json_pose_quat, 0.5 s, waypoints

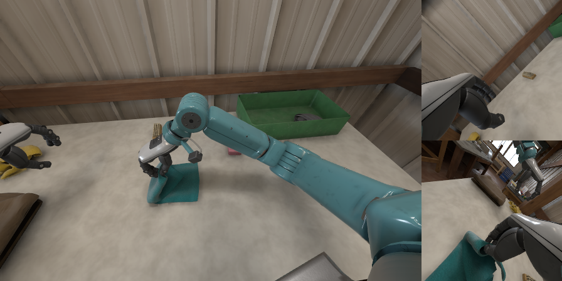R 475 5 100, 1 3 -100, 28 96 3, 1, tips 15 42 122, 21 58 125, 4 58 124. L 564 240 193, 35 -12 -93, -87 32 -37, 39, tips 15 -20 124, 21 -74 125, 4 -74 125. Base. Head -22 45. Camera 171 -30 498, 66 -27 -71, -37 -93 0
{"right": {"position": [0.475, 0.005, 0.100], "rotation": [0.004, 0.144, 0.989, 0.015], "gripper": 0.001, "thumb": [0.015, 0.042, 0.122], "index": [0.021, 0.058, 0.125], "middle": [0.004, 0.058, 0.124]}, "left": {"position": [0.564, 0.240, 0.193], "rotation": [0.111, -0.564, 0.803, -0.154], "gripper": 0.039, "thumb": [0.015, -0.020, 0.124], "index": [0.021, -0.074, 0.125], "middle": [0.004, -0.074, 0.125]}, "base": [0.000, 0.000, 0.000], "head": [-0.384, 0.784]}

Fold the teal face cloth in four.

{"right": {"position": [0.464, -0.026, 0.075], "rotation": [0.007, 0.144, 0.989, 0.043], "gripper": 0.000, "thumb": [0.017, 0.055, 0.117], "index": [0.020, 0.047, 0.121], "middle": [0.004, 0.055, 0.122]}, "left": {"position": [0.564, 0.240, 0.194], "thumb": [0.015, -0.020, 0.125]}, "head": [-0.385, 0.783]}
